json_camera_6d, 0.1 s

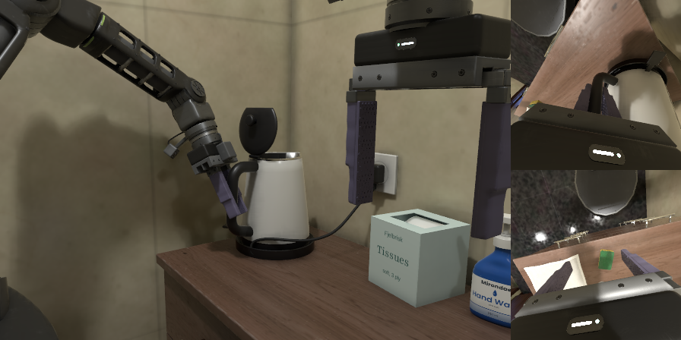R 136 28 353, 0 99 17, -55 -14 82, 110. L -38 83 856, 41 91 -8, 40 -10 91, 23. Camera 1155, 0 -99 -17
{"right": {"position": [0.136, 0.028, 0.353], "rotation": [-0.834, 0.093, -0.544, -0.552, -0.138, 0.823], "gripper": 0.110}, "left": {"position": [-0.038, 0.083, 0.856], "rotation": [-0.817, 0.408, 0.407, 0.402, -0.102, 0.910], "gripper": 0.023}}

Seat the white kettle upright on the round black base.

{"right": {"position": [0.136, 0.029, 0.353], "rotation": [-0.834, 0.094, -0.544, -0.552, -0.138, 0.823], "gripper": 0.110}, "left": {"position": [-0.043, 0.083, 0.860], "rotation": [-0.809, 0.400, 0.431, 0.426, -0.107, 0.899], "gripper": 0.000}}
